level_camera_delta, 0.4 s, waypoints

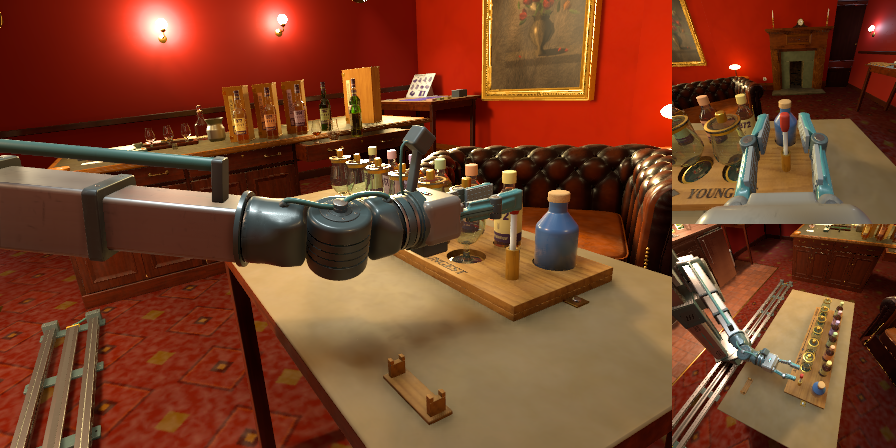R 192 164 548, 90 0 44, 44 -1 -90, 38. Base. Camera 309, -3 31 95, 100 9 0

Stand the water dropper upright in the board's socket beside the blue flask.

R438435469500500500557 B500500500
